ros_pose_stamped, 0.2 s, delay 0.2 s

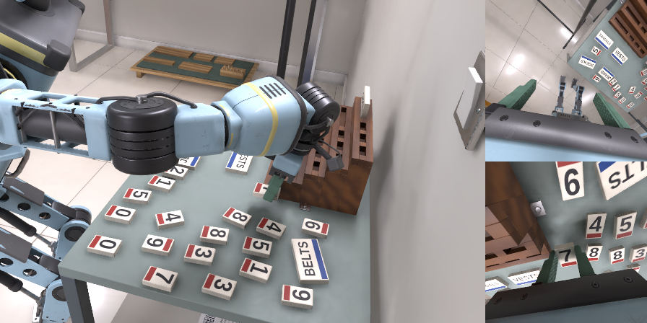R 600 -319 53, -22 11 -97, -46 -89 0, 33. L 475 154 384, 0 0 -100, 0 -100 0, 110. Base. Camera 356 -959 594, 22 79 -58, 97 -21 8
right_pose: {position: {x: 0.5997, y: -0.3192, z: 0.0525}, orientation: {x: -0.964, y: 0.237, z: 0.120, w: 0.029}}
right_gripper: {position: 0.0328}
left_pose: {position: {x: 0.4745, y: 0.1537, z: 0.3840}, orientation: {x: 1.000, y: 0.001, z: 0.000, w: 0.000}}
left_gripper: {position: 0.1100}
base: {forward: 0.0000, left: 0.0000, turn_left: 0.000}

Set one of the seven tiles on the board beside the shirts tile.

right_pose: {position: {x: 0.6701, y: -0.2836, z: 0.1429}, orientation: {x: -0.962, y: 0.233, z: -0.139, w: -0.027}}
right_gripper: {position: 0.0000}
left_pose: {position: {x: 0.4744, y: 0.1541, z: 0.3840}, orientation: {x: 1.000, y: 0.001, z: 0.000, w: 0.000}}
base: {forward: 0.0000, left: -0.0002, turn_left: 0.000}
